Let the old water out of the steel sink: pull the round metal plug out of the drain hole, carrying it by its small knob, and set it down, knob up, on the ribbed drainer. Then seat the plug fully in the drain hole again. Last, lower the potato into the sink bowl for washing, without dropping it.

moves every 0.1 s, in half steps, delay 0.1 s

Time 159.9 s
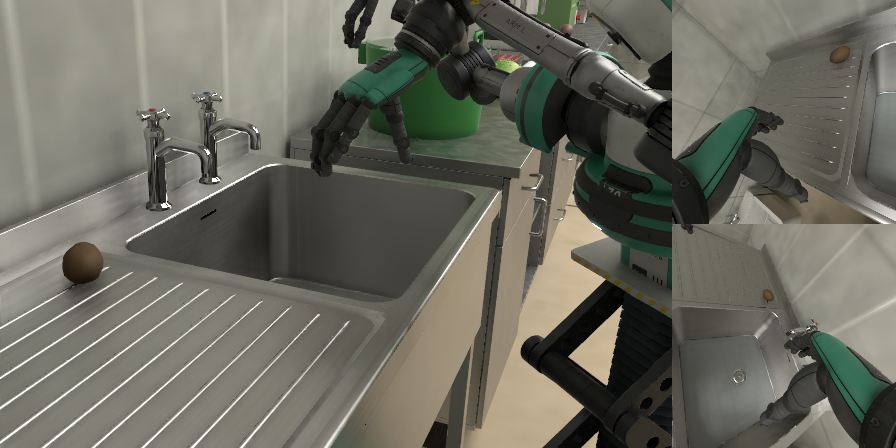C521 R526538573500600501407500463096t515488623i521606624m504606625r487607622l472604602e572558623 L511561464500600500593500537096t515512623i521394624m504394625r487393622l472396602e586540412

hold
R499506498 L500506500e491526500
R497522499e491524495 L497524499e475566503
R495540498501500497500e484544494 L495544498501500497500e463600506
R495552498e489552496 L495554498e461612507
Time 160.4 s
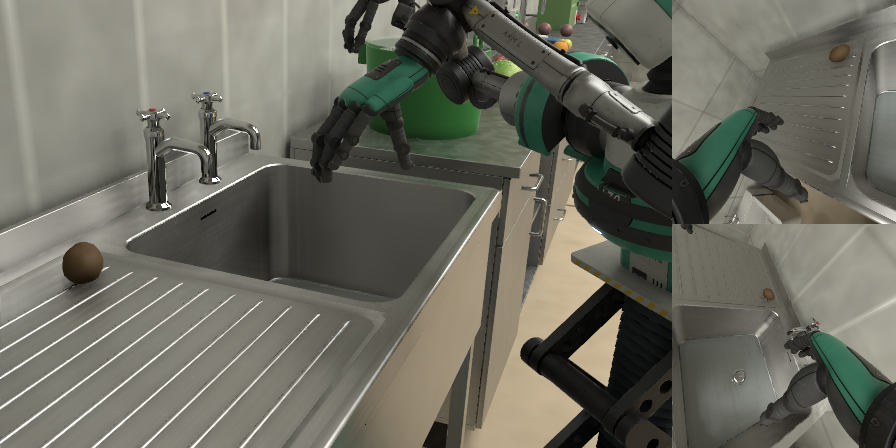C521 R526541572500600501407500463096t515488623i521606624m504606625r487607622l472604602e571561623 L511564464500600500593500537096t515512623i521394624m504394625r487393622l472396602e584546412

R498550501498500501500e498552501 L497556499e462614509
R504540500498500505500e504548503 L503548501e464608513
R513520505497500508500e501538502 L504532500e465592519
R514506507e497524499 L505512502499500503500e472560515
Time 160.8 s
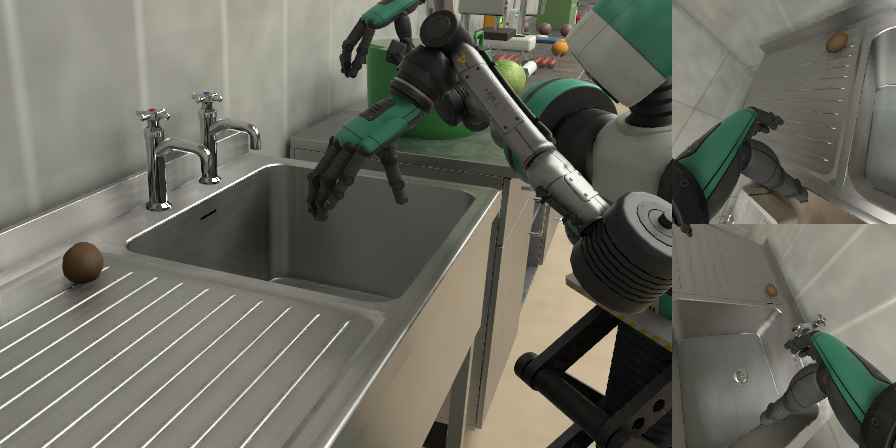C521 R525551572499600500407499463096t515488623i521606624m504606625r487607622l472604602e570572623 L510576464501600501593499537096t515512623i521394624m504394625r487393622l472396602e576569414

R502510504503500496500e499508498 L505498502
R497510499e502498499
Re504496500
hold
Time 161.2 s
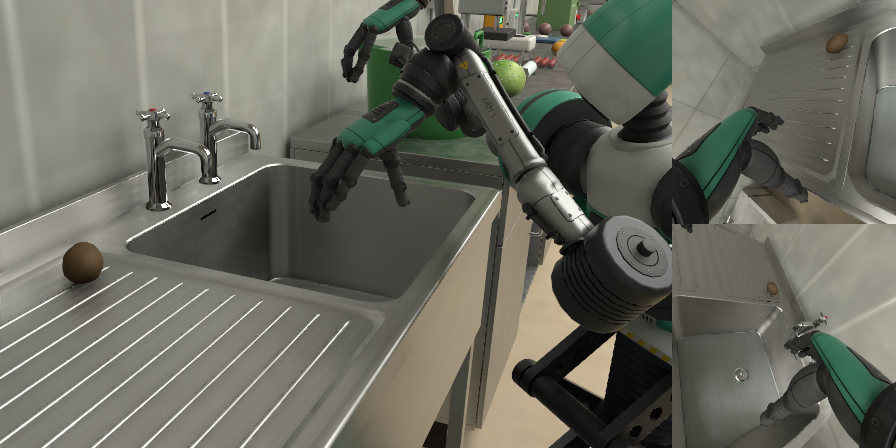C521 R526553572500600501407500463096t515488623i521606624m504606625r487607622l472604602e569575623 L511576464500600500593500537096t515512623i521394624m504394625r487393622l472396602e573576416

R500502500
R497502499
R497502499499502498500
R496502502
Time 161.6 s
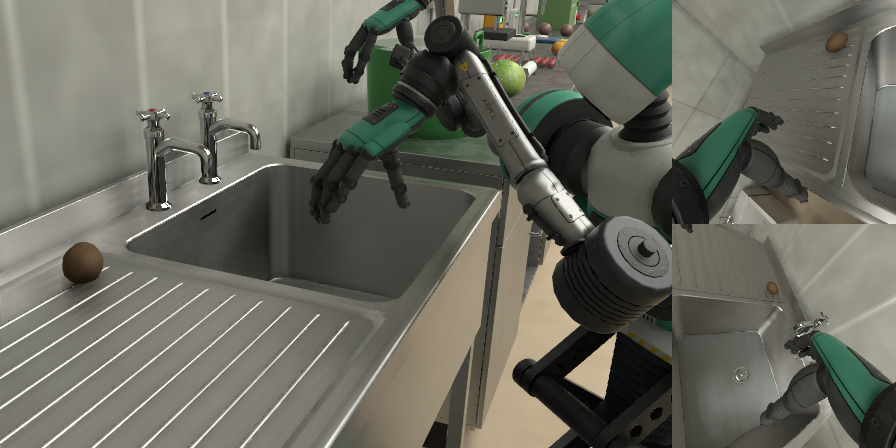C521 R525553572500600500407500463096t515488623i521606624m504606625r487607622l472604602e570575623 L510576464500600500593500537096t515512623i521394624m504394625r487393622l472396602e573576416

R494502501
R491504500497500499500
R487506500
R485510501497500499500
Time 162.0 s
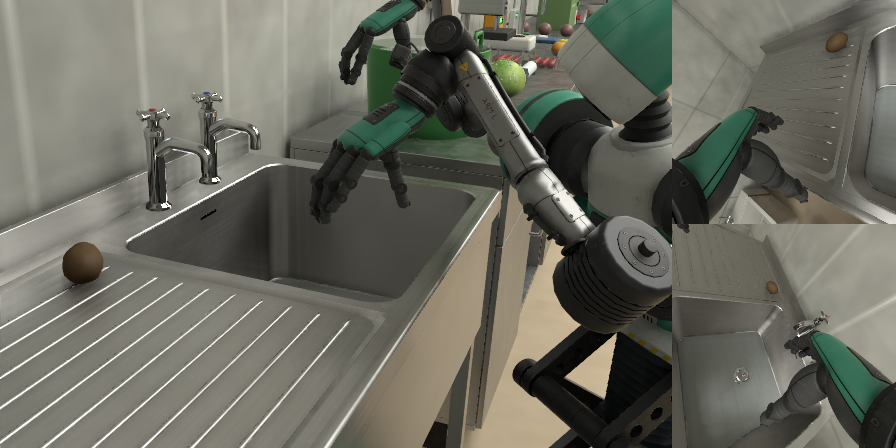C521 R524554572501600499407500464096t515488623i521606624m504606625r487607622l472604602e570575623 L511576464500600500593500537096t515512623i521394624m504394625r487393622l472396602e573576416

R483510501496502500500
R478512501495502498500e496512500 Le500500500
R476514500495502498500e493512499
R473514499495500498500e496512500
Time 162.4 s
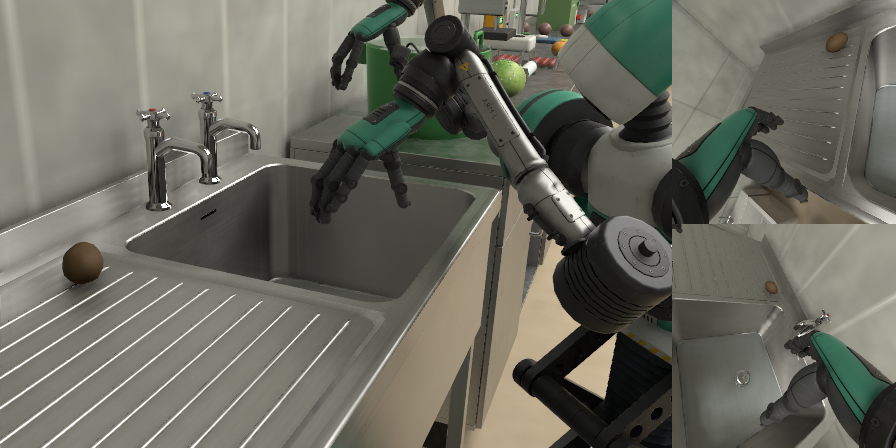C521 R520556573502600496406501465096t515488623i521606624m504606625r487607622l472604602e570577623 L511576464500600500593500537096t515512623i521394624m504394625r487393622l472396602e573576416

R472518498495500498500e495514498 Le499502503
R470520497493500499500e496516495
R469520495493500499500e496514495
R465528492494500496500e493516494
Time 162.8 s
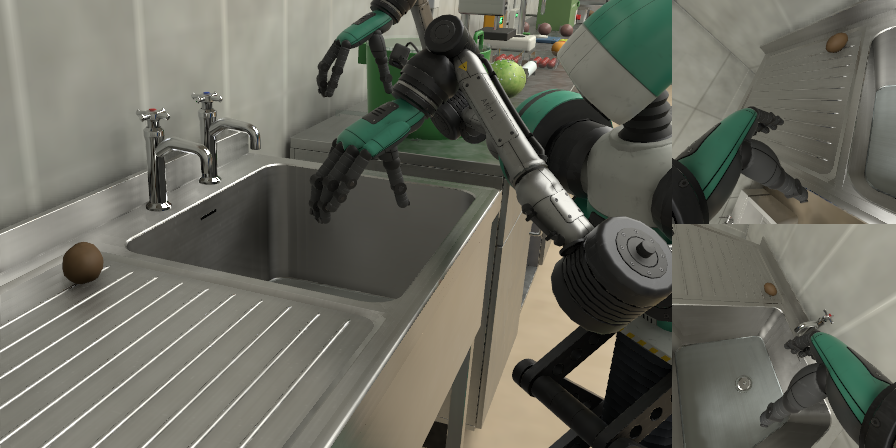C521 R514560572503600492406500465096t515488623i521606624m504606625r487607622l472604602e569579622 L511576464500600500593500537096t515512623i521394624m504394625r487393622l472396602e573576416

R462528489493500499500e490516494
R461528488493498499500e488518493
R462528485495498498500e485518492
R462530480495496498500e485514492
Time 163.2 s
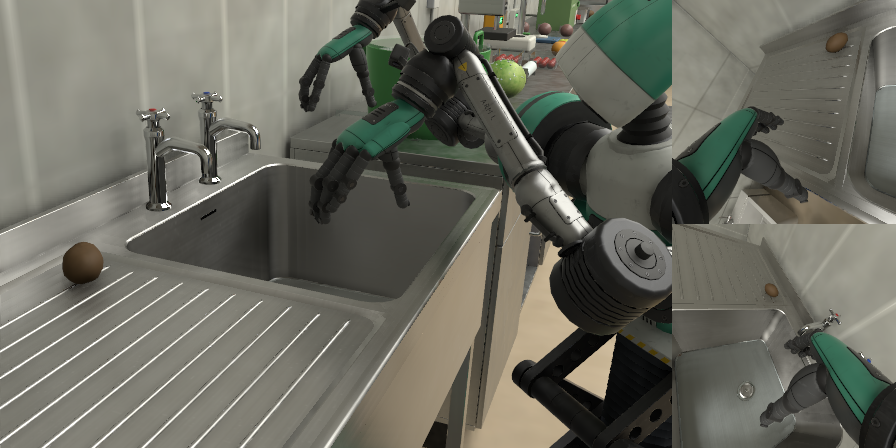C521 R506566570506599487407501464096t515488623i521606624m504606625r487607622l472604602e567582621 L510576464500600500593500537096t515512623i521394624m504394625r487393622l472396602e573577416

R462530476496496500500e481514489
R461534474496496500500e481518489
R459532470496496500500e481514489
R461532465497494499500e475510485
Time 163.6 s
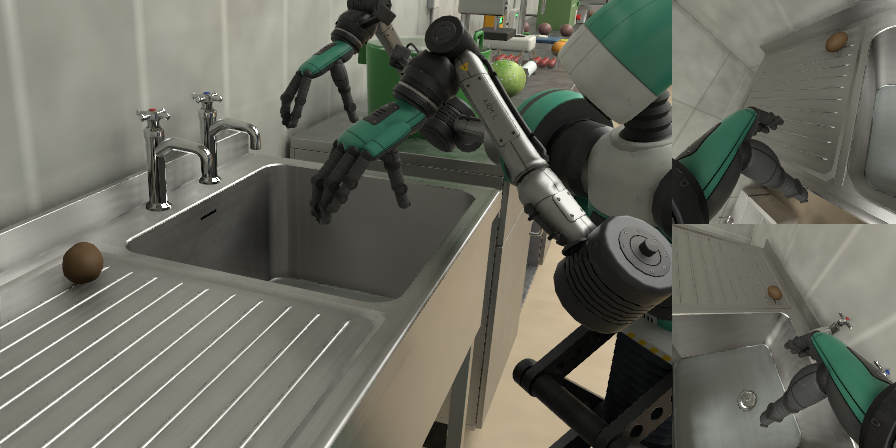C521 R498572565507598484408500461096t515488623i521606624m504606625r487607622l472604602e563585619 L511576464500600500593500537096t515512623i521394624m504394625r487393622l472396602e573576416

R465530463500494500500e475510485
R466530461501494502500e478510486
R466528461501494502500e478506486
R468528460502492504500e477504484
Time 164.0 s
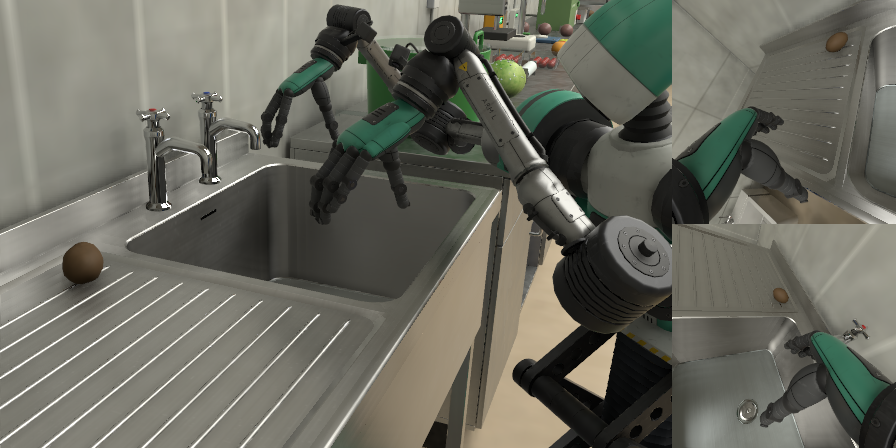C521 R490579557508598484410500457096t515488623i521606624m504606625r487607622l472604602e558586617 L511576464500600500593500537096t515512623i521394624m504394625r487393622l472396602e573576416

R470528459504492503500e477502484
R472524460504494503500e481494487
R476522463504494505500e484492490
R477520465504494505500e483490488
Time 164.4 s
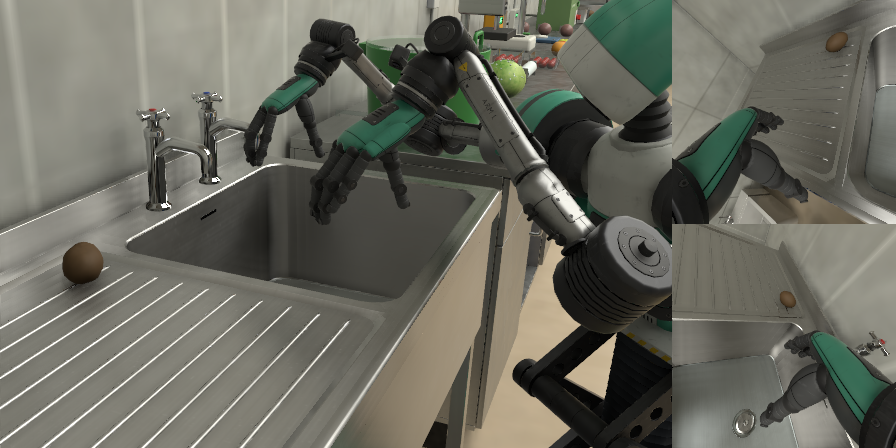C521 R484584549507599487412500453096t515488623i521606624m504606625r487607622l472604602e553586613 L511576464500600500593500537096t515512623i521394624m504394625r487393622l472396602e573576416

R478518468506494504500e483490488
R482518471507494506500e486488489
R483516473507496506500e489488492
R484514476506496504500e489486492
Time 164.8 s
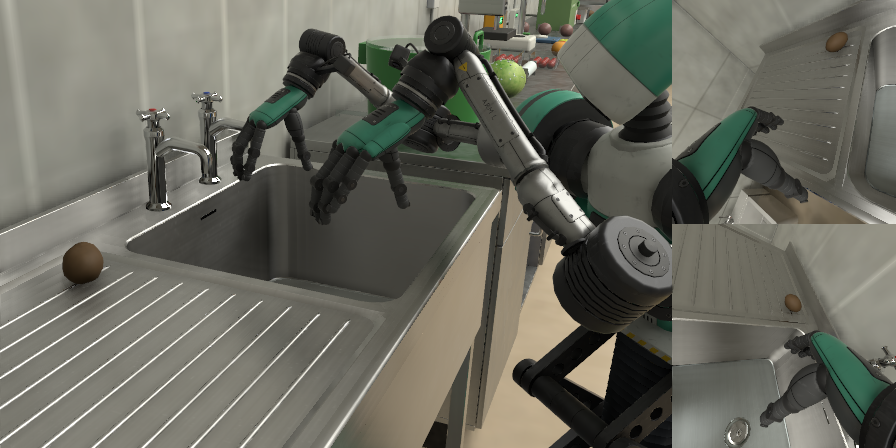C521 R479588543505600493414500449096t515488623i521606624m504606625r487607622l472604602e549584610 L511576464500600500593500537096t515512623i521394624m504394625r487393622l472396602e573576416

R487512482506496504500e489488492
R488512484504496505500e493490494
R490508487504498505500e493490494
R491506491504498505500e496492497
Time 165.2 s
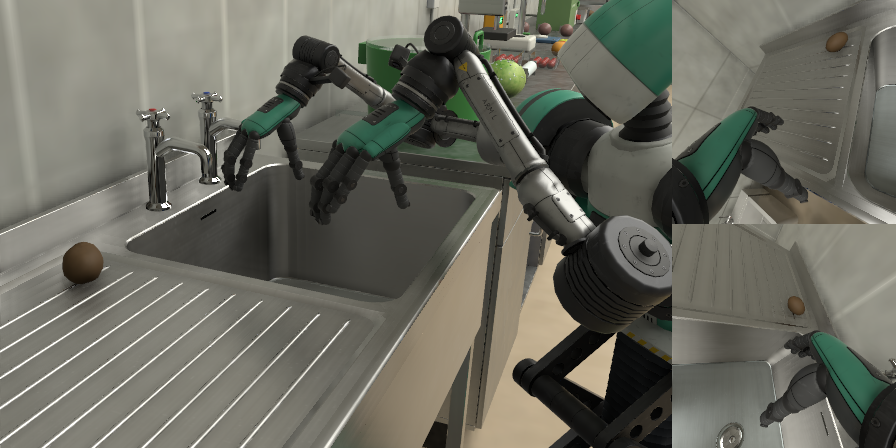C521 R476591539502600497415500447096t515488623i521606624m504606625r487607622l472604602e547582608 L511576464500600500593500537096t515512623i521394624m504394625r487393622l472396602e573576416

R494504492504498505500e496492497
R495504494e496494497
R496504497503500501500e496496497
R497502499
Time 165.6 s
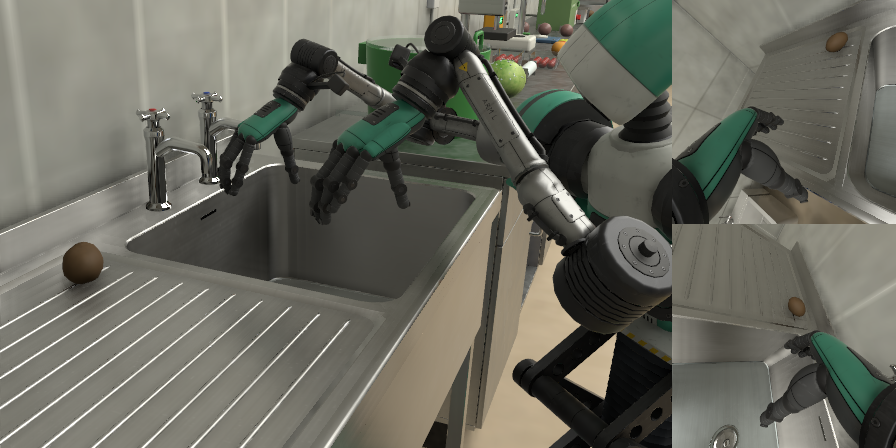C521 R474592538500600499416500446096t515488623i521606624m504606625r487607622l472604602e546580608 L511576464500600500593500537096t515512623i521394624m504394625r487393622l472396602e573576416

hold
R502500499
hold
hold
R505516506t500503501i500497501m500497500r500497500l500498501
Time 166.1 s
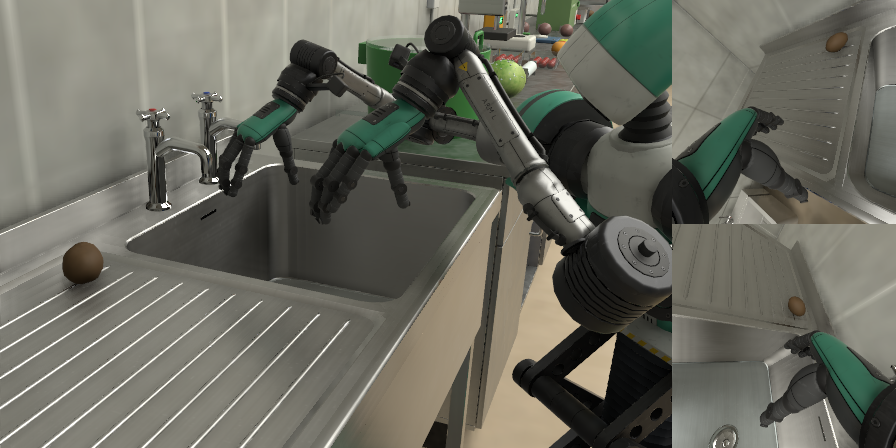C521 R474593537500600500416500446096t515488623i521606624m504606625r487607622l472604602e546580607 L511576464500600500593500537096t515512623i521394624m504394625r487393622l472396602e573576416

R510536515t500508501i500492501m500491500r500491500l500494503
R512554525500506500500t500512501i500489501m500488500r500488500l500492504
R514566529500514500500t500511500i500488500m500488500r500488500
R518580533500522500500t500511500i500489500m500488500r500488500l501495502
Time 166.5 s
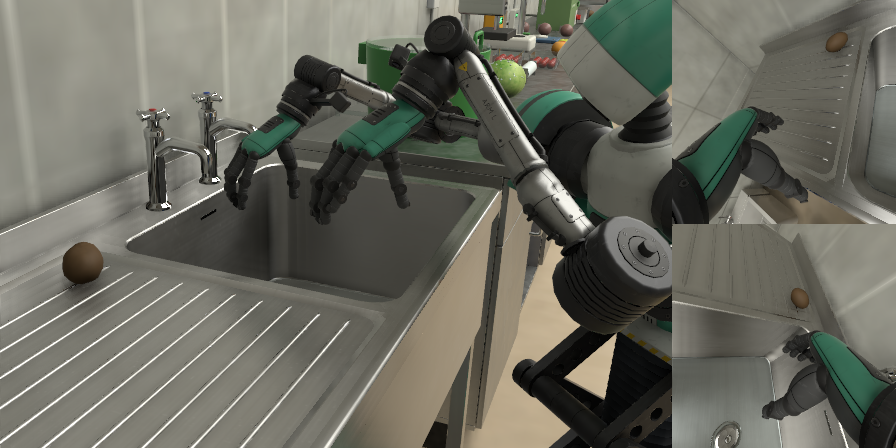C521 R476601541500600500414500448082t515498624i521595626m504596625r488596622l472597606e550580611 L511576464500600500593500537096t515512623i521394624m504394625r487393622l472396602e573576416

R522590536500528500500t500512500i500489500m500488500r500488500l501493503
R522592538500532500500t500513500i500489500m500488500r500488500l500488503
R521592539500534500500t500512500i500489500m500488500r500489500l500485502
R521590539500534500500t500504500i500498500m500499500r500495500l500490500
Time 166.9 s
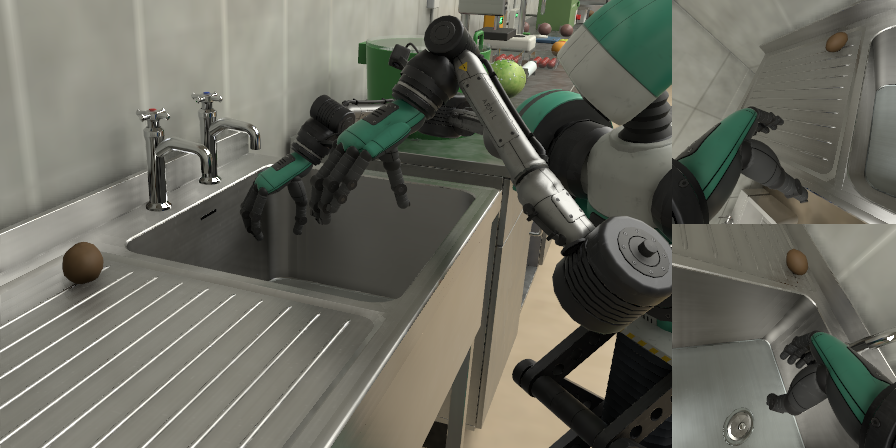C521 R480620549500600500405500467053t515513624i521581626m504581625r488581622l472586610e560579618 L511576464500600500593500537096t515512623i521394624m504394625r487393622l472396602e573576416

R520590537500534500500t501515498i500493499m500496499r500496500l500494499
R520590537500534500500t500501500i500497500m500497500l500500499
R521592539500534500500t500504500i500496500m500497500l500499500
R521590539500532500500t501514497i500490498m500494499
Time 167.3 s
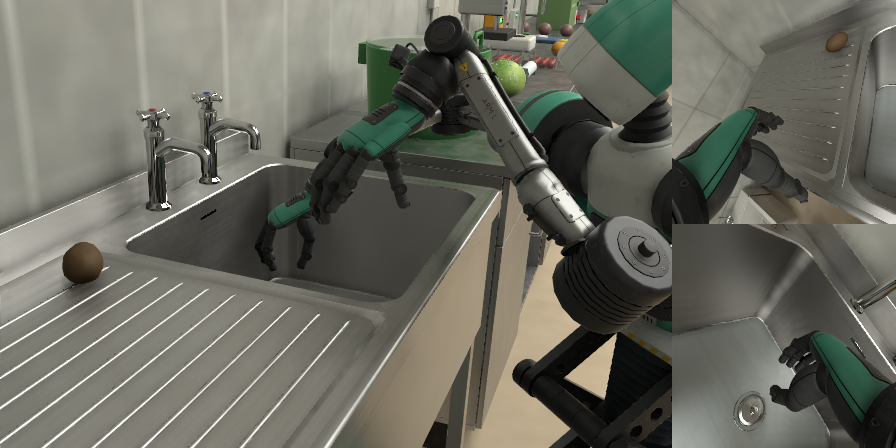C521 R484639557500600500400500492038t515522624i521574625m504575625r488575622l472578609e565578621 L511576464500600500593500537096t515512623i521394624m504394625r487393622l472396602e573576416

R519586535500528500500t500498500i500501500m500499500
R517578532500522500500i500503501l500499500
R515570528500516500500i500505501
R514558524
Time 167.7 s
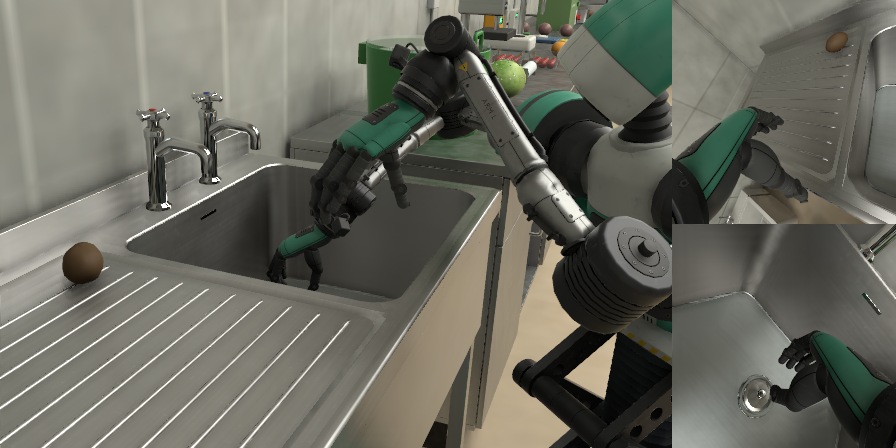C521 R488657564500600500401500511037t515521624i521574626m504574625r488575622l472577609e566579621 L511576464500600500593500537096t515512623i521394624m504394625r487393622l472396602e573576416

R512548521
R510536515
R507526510
R505514506
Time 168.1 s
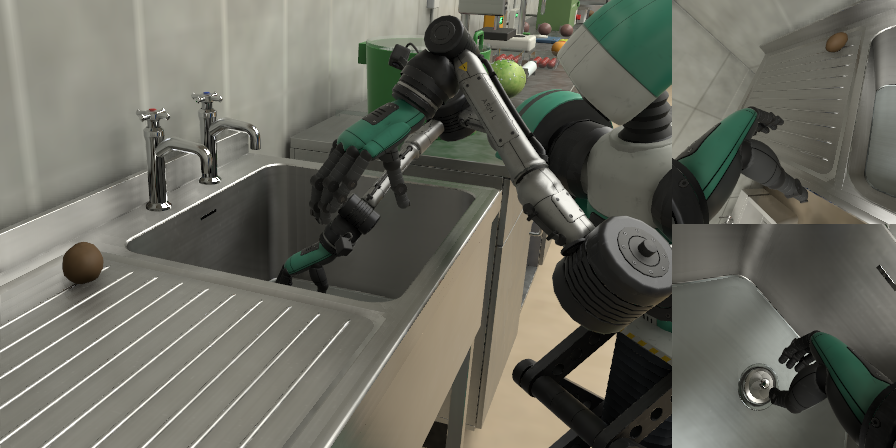C521 R490666568500600500401500513039t515519624i521574625m504574625r488575622l472577609e566580621 L511576464500600500593500537096t515512623i521394624m504394625r487393622l472396602e573576416

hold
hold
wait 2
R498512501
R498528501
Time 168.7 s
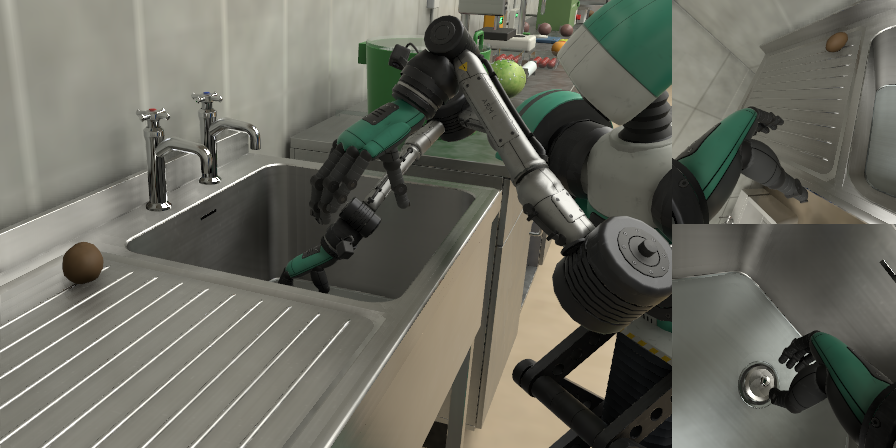C521 R490667569500600500401500513039t515519624i521574625m504574625r488575622l472577609e566580621 L511576464500600500593500537096t515512623i521394624m504394625r487393622l472396602e573576416

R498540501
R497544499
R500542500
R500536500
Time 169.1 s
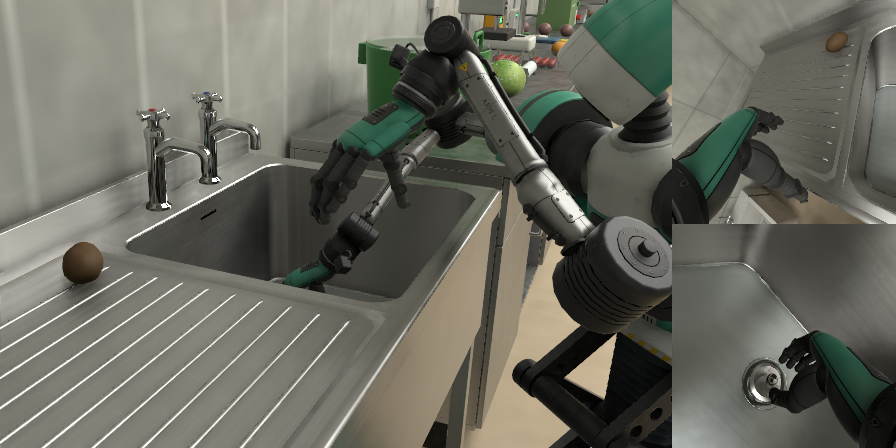C521 R489676569500600500401500513039t515519624i521574625m504574625r488575622l472577609e564583620 L511576464500600500593500537096t515512623i521394624m504394625r487393622l472396602e573576416

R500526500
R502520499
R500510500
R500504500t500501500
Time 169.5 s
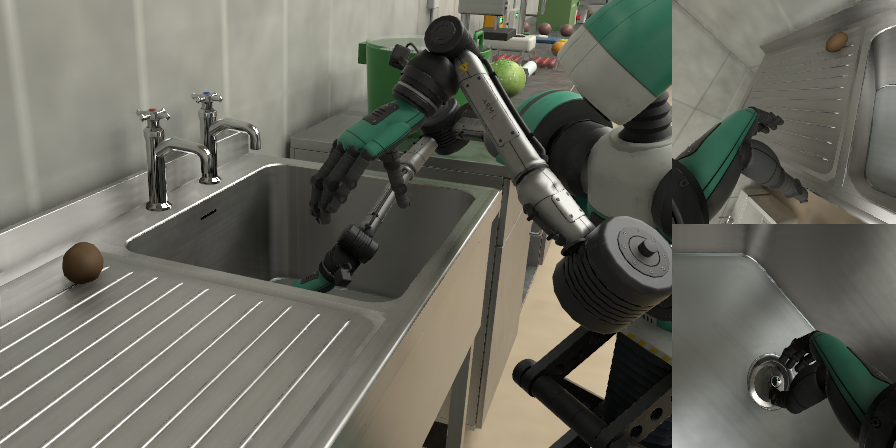C521 R490681569500600500401500513040t515518624i521574625m504574625r488575622l472577609e562586619 L511576464500600500593500537096t515512623i521394624m504394625r487393622l472396602e573576416

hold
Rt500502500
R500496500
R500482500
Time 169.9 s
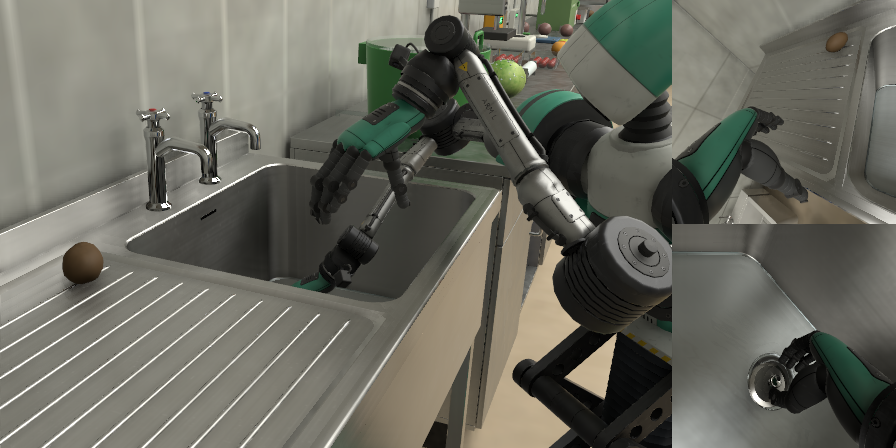C521 R490681569500600500401500513040t515518624i521574625m504574625r488575622l472577609e562587619 L511576464500600500593500537096t515512623i521394624m504394625r487393622l472396602e573576416

R500466500t500502500
R500452500
R500444500
R504448498t500499500
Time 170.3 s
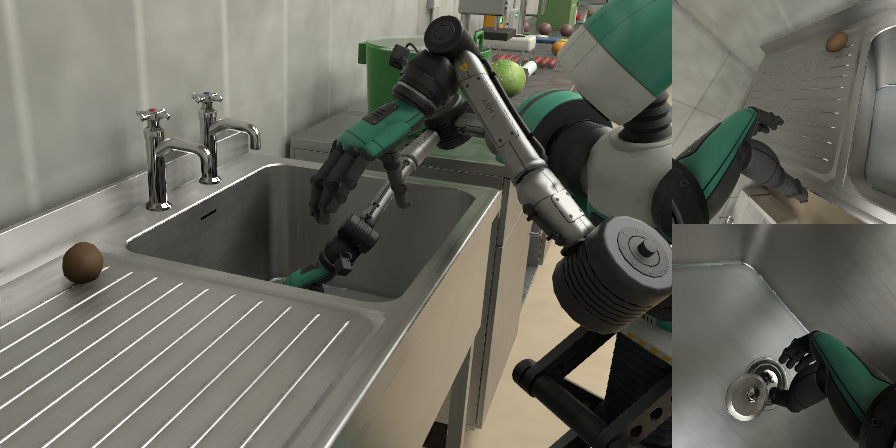C521 R489674569499600500401499513038t515520624i521574625m504574625r488575622l472577609e564584620 L511576464500600500593500537096t515512623i521394624m504394625r487393622l472396602e573576416

R508458494
R512472492
R515484490
hold
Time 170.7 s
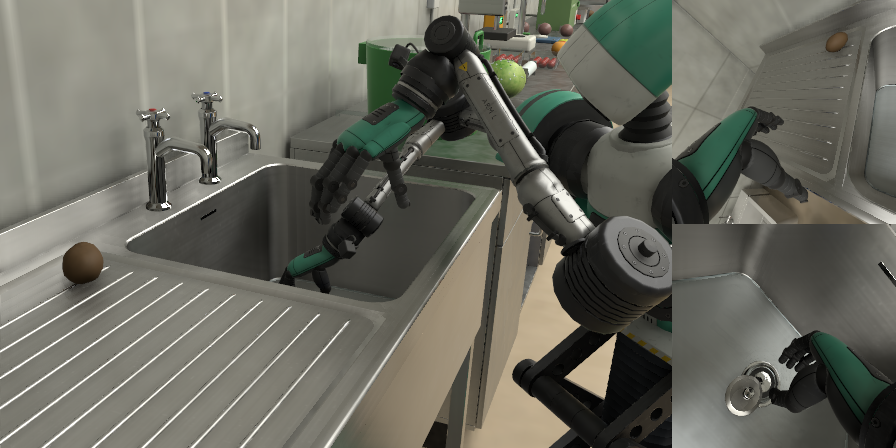C521 R491666568500600500401500513039t515519624i521574625m504574625r488575622l472577609e567579621 L511576464500600500593500537096t515512623i521394624m504394625r487393622l472396602e573576416

R505498497
hold
hold
R510510493
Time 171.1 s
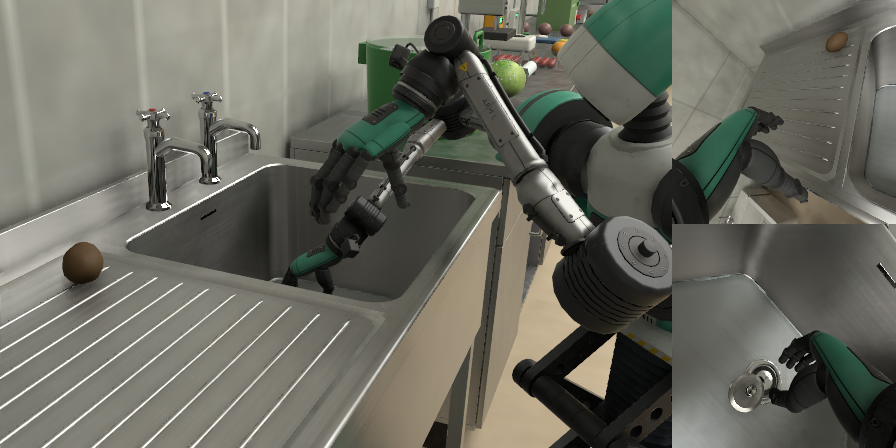C521 R492666567500600500401500513039t515519624i521574625m504574625r488575622l472577609e567579622 L511576464500600500593500537096t515512623i521394624m504394625r487393622l472396602e573576416

R519524484
R526538479
R524548480
R516550486
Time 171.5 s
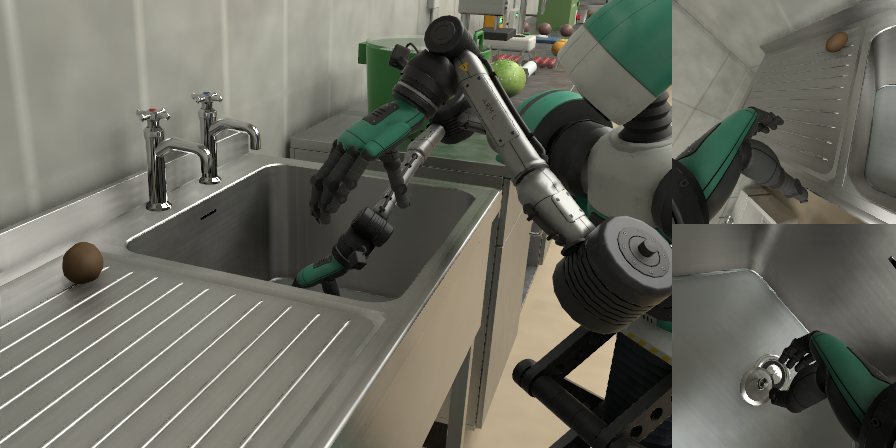C521 R496672564500600500401500513039t515519624i521574625m504574625r488575622l472577609e566581621 L511576464500600500593500537096t515512623i521394624m504394625r487393622l472396602e573576416

R508544494
R504536498499500498500
R502526499
R502514499
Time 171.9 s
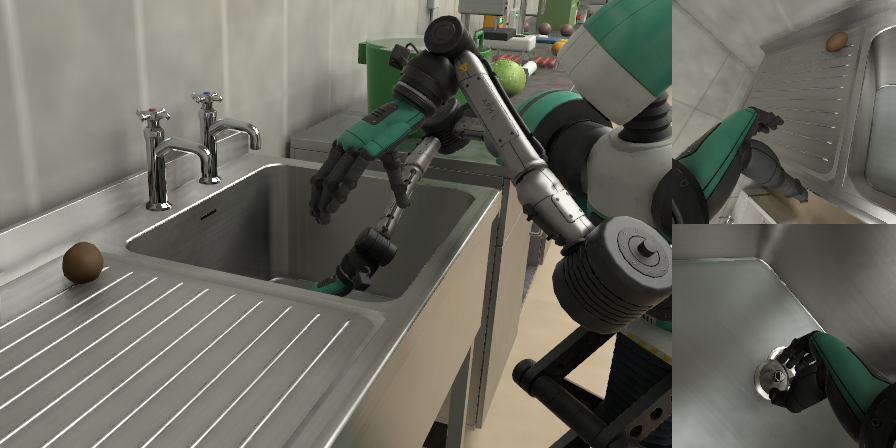C521 R498681563500600500401500513039t515519624i521574625m504574625r488575622l472577609e563586619 L511576464500600500593500537096t515512623i521394624m504394625r487393622l472396602e573576416

hold
hold
hold
Rt500505500i500495500m500495500r500495500l500494500
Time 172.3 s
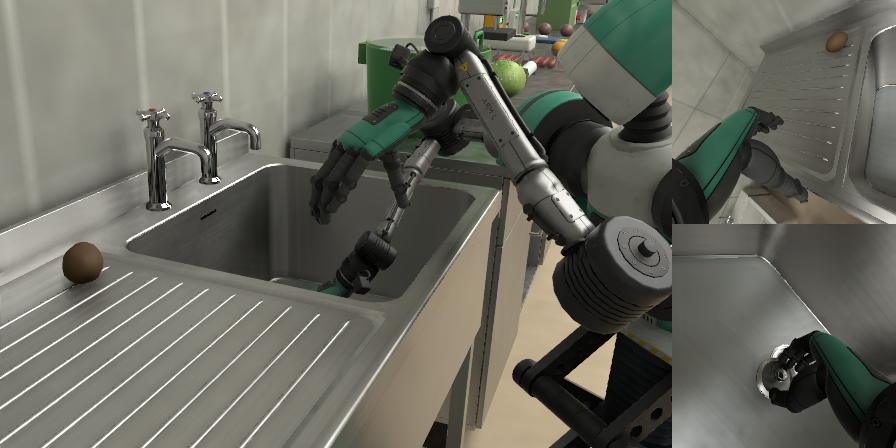C521 R498682562500600500401500513039t515519624i521574625m504574625r488575622l472577609e562587619 L511576464500600500593500537096t515512623i521394624m504394625r487393622l472396602e573576416

hold
Rt500505500i500495500m500495500r500495500l500495500
Rt500504500i500495500m500495500r500495500l500495500
Rt500504500i500495500m500495500r500495500l500495500
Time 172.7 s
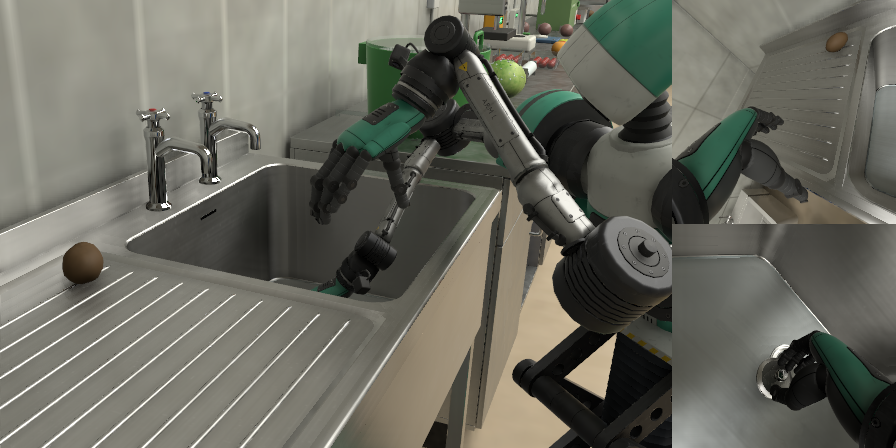C521 R498682562500600500401500513029t515524624i521568625m504568625r488569622l472571609e562587619 L511576464500600500593500537096t515512623i521394624m504394625r487393622l472396602e573576416

Rt500504500i500495500m500495500r500495500l500495500
Rt500504500i500495500m500495500r500495500l500495500
Rt500504500i500495500m500495500r500495500l500495500
Rt500504500i500494500m500495500r500495500l500495500
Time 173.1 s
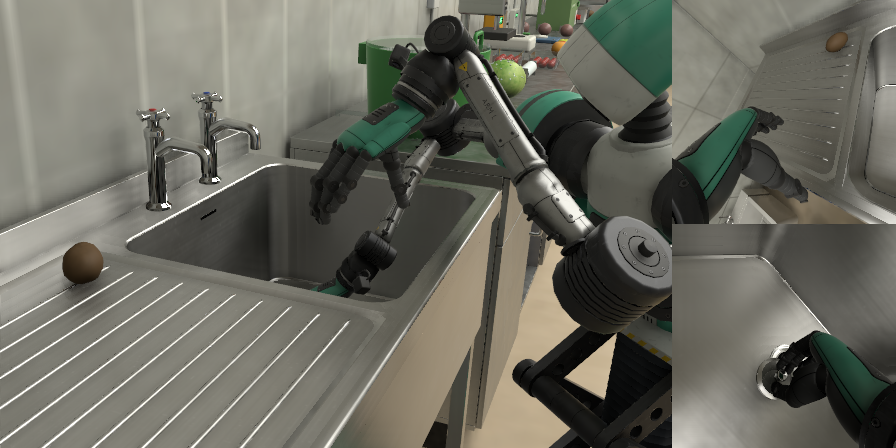C521 R498682562500600500401500513018t515529624i521562626m504562625r488563622l472564609e562587619 L511576464500600500593500537096t515512623i521394624m504394625r487393622l472396602e573576416

Rt499500500i500499500m500495500r500495500l500495500
Rt500499500m500495500r500495500l500495500
Rt500505499i500496499m500500499r500494500l500495500
Rt501511497i500493498m500500499
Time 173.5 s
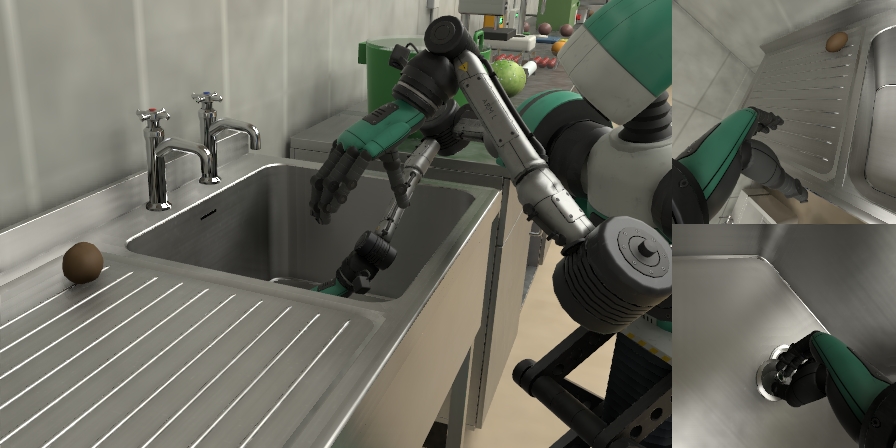C521 R498682562500600500401500513016t515528625i521561626m504557626r488556622l472557609e562587619 L511576464500600500593500537096t515512623i521394624m504394625r487393622l472396602e573576416

hold
R500492500m500498499
R500480500m500497499
R498462501i499493498
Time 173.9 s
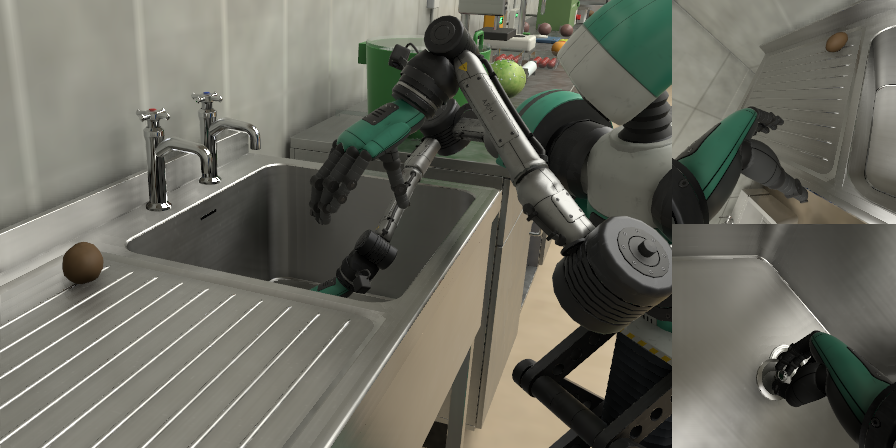C521 R498681562501600500401501513013t515531624i522560626m504559625r488553622l472555609e563587619 L511576464500600500593500537096t515512623i521394624m504394625r487393622l472396602e573576416

R497446499
R495430494t501509498
R491416486
R486406476t501510498
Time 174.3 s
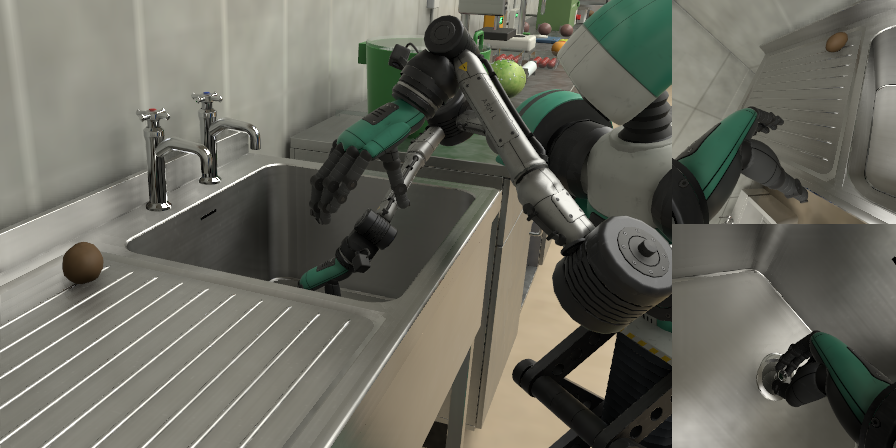C521 R497669562500600500401500513013t515531624i521560626m504559625r488553622l472555609e565582621 L511576464500600500593500537096t515512623i521394624m504394625r487393622l472396602e573576416

R479402466t501511497i499492497
R473404457t501512497m501496499
R471408452500500500500
R469410448
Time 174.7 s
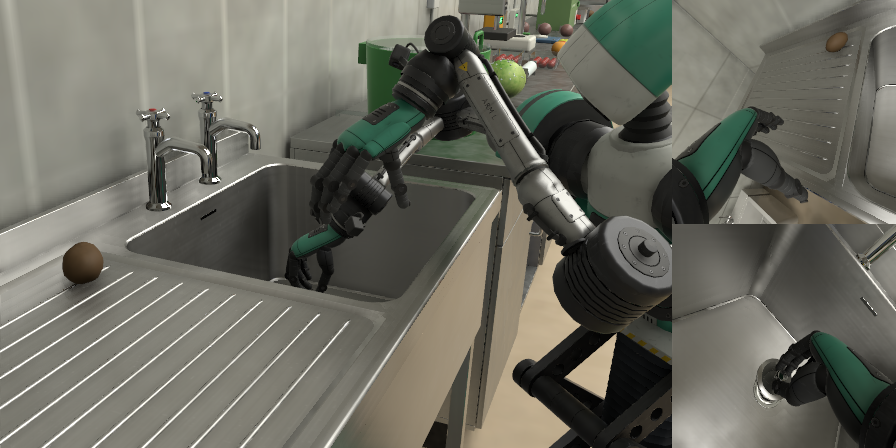C521 R493649554500600500401500513013t515531624i521560626m504559626r488553622l472555609e565580621 L511576464500600500593500537096t515512623i521394624m504394625r487393622l472396602e573576416

R468410447m500496498
R467410445
R468410447
R468410447501500502500e439516451
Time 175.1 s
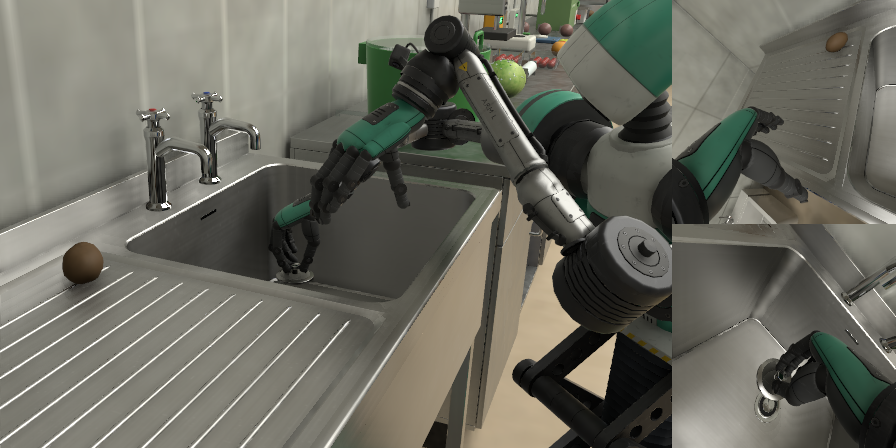C521 R486630543501600500401501512013t515531624i521560626m504558625r488553622l472555609e556585615 L511576464500600500593500537096t515512623i521394624m504394625r487393622l472396602e573576416

R467410445
R465414441
R464418437
R459426433
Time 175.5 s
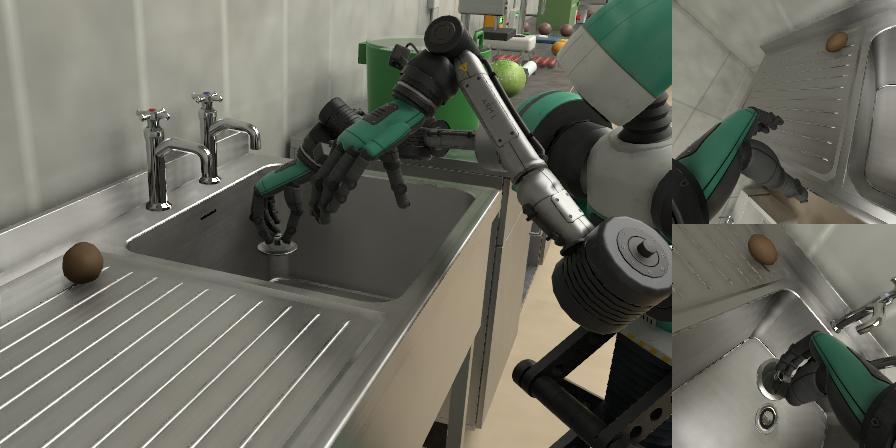C521 R479612531500600500401500512013t515531624i521560626m504558625r488553622l472555609e542588603 L511576464500600500593500537096t515512623i521394624m504394625r487393622l472396602e573576416

R457432427
R452442421
R448452418e457474405
R446466415e465472404
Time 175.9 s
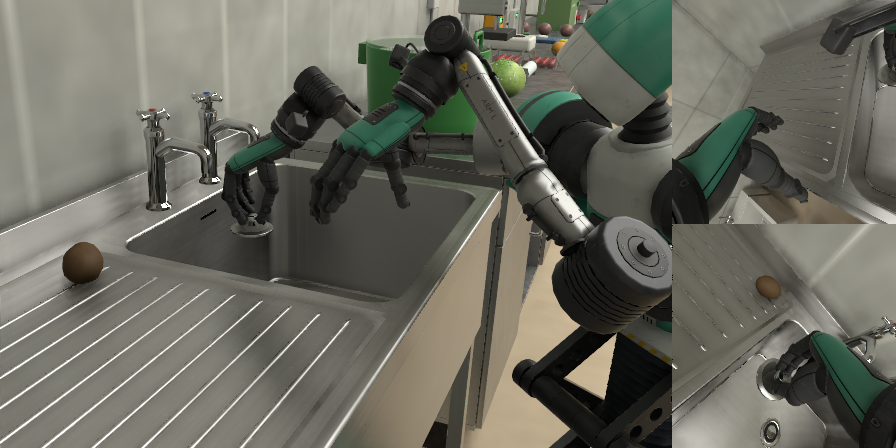C521 R469598515501600500401501512013t515531624i521560626m504558625r488553622l472555609e530586584 L511576464500600500593500537096t515512623i521394624m504394625r487393622l472396602e573576416

R445478411e474474402
R441492408e481478398
R439498409e488474395
R442510415
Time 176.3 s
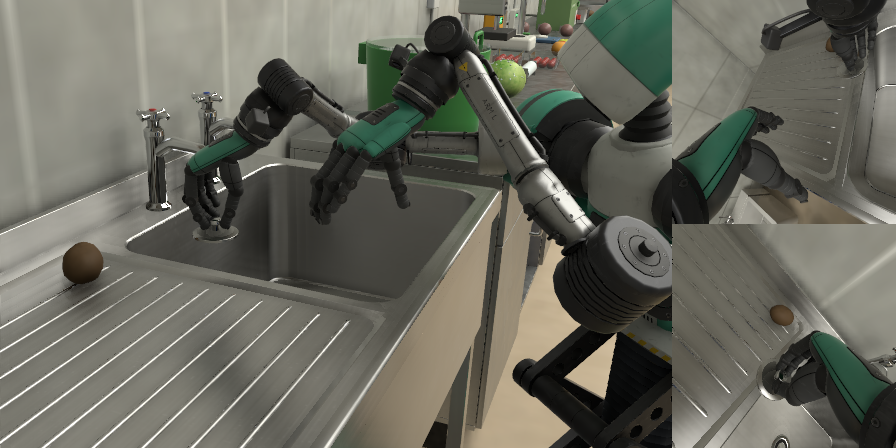C521 R457594497501600500401501512013t515531624i521560626m504558625r488553622l472555609e524581563 L511576464500600500593500537096t515512623i521394624m504394625r487393622l472396602e573576416

R447524421
R458542438
R472556460
R484562481
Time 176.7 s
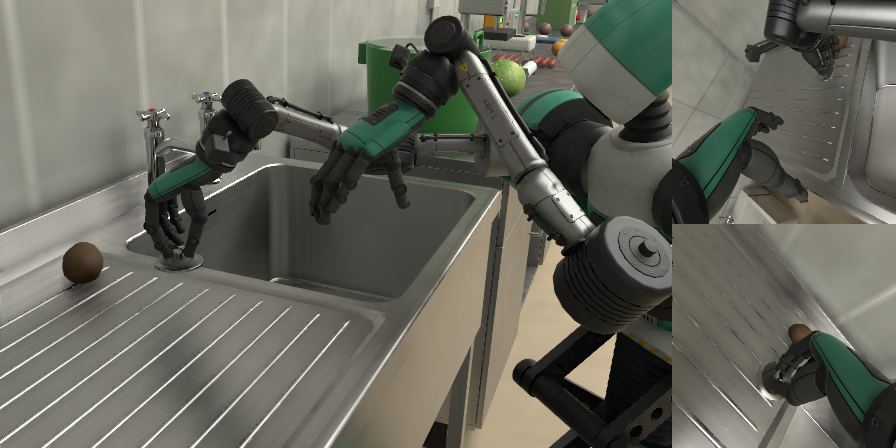C521 R448600482501600500401501512013t515531624i521560626m504558625r488553622l472555609e524577542 L511576464500600500593500537096t515512623i521394624m504394625r487393622l472396602e573576416

R492558493
R497546499
R501534502
R501522502
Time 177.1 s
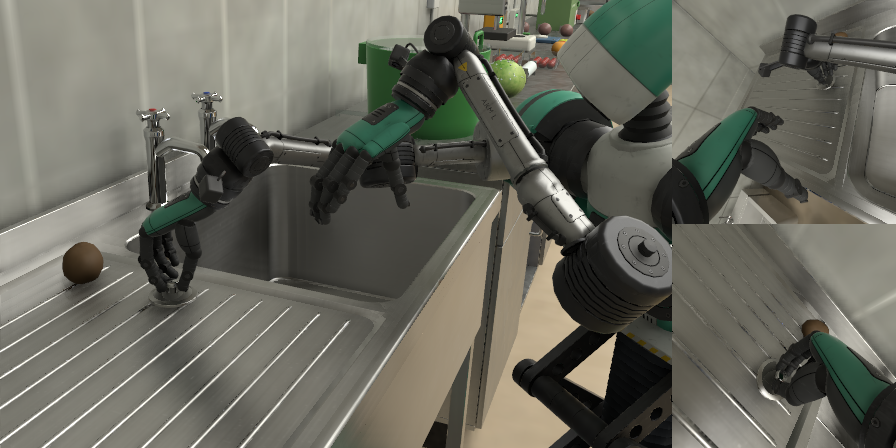C521 R446611480500600500401500513013t515531624i521560626m504558625r488553622l472555609e525582540 L510576464500600500593500537096t515512623i521394624m504394625r487393622l472396602e573576416

hold
R500506500
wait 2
R500504500t501506498i500496499m500498499
R500502500t500501500i500500501m500500501
R500500500t500499500i500501500m500501500r500501500l500501500
R500496500t500499500i500502500m500502500r500502500l500502500
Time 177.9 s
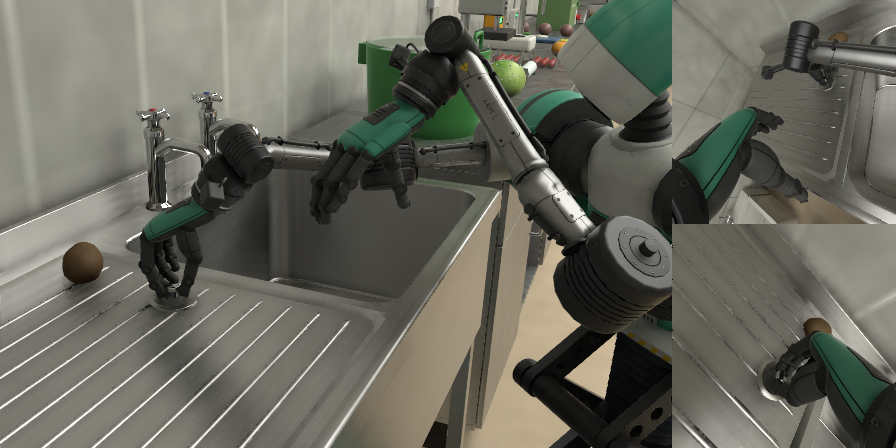C521 R446612480500600500401500513014t515530625i521561626m504559626r488553622l472555609e525583541 L511576464500600500593500537096t515512623i521394624m504394625r487393622l472396602e573576416

R500494500t500498500i500502499m500502499r500503500l500503500
R500490500t500497500i500503500m500503500r500504500l500504500
R501484502t500493500i500508500m500509500r500511500l500512500
R501476502t500490500i500512500m500513500r500515500l500517500
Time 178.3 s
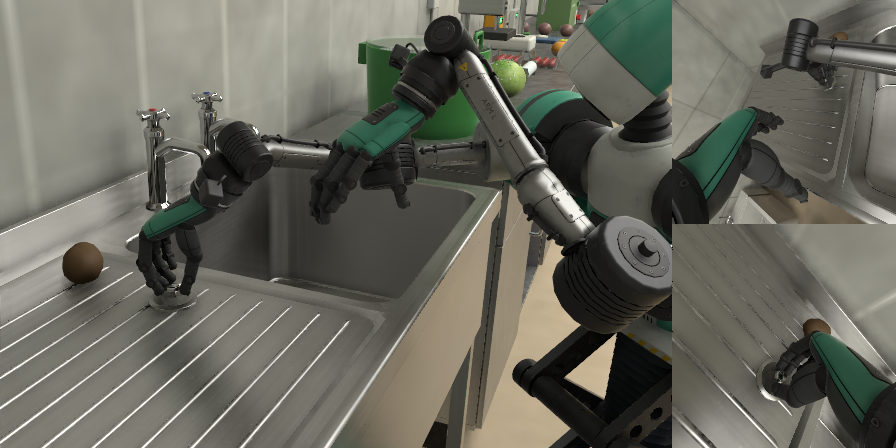C521 R446611480500600500401500513020t515527625i521564626m504562625r488557622l472559609e525583541 L511576464500600500593500537096t515512623i521394624m504394625r487393622l472396602e573576416

R500464500t500493500
R502458499r500510500l501509500
R502458499i500501500
R500464500
